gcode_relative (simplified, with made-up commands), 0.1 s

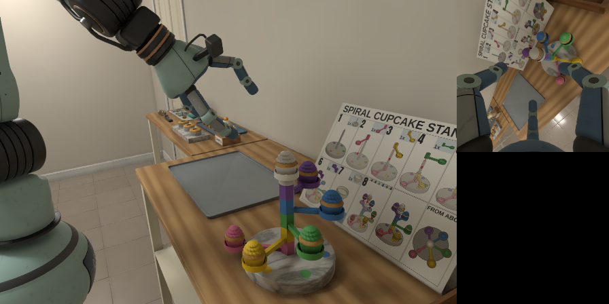R 379 -255 1219, 67 -5 -74, -74 6 -68, 94, tips 0 -55 147, 47 28 147, -48 28 147. Base. Camera 140 -759 1344, 39 86 -33, 90 -44 -8

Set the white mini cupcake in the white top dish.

G91 G1 X-2.0 Y0.4 Z0.9 A0.0 B0.0 C0.0 S94.3
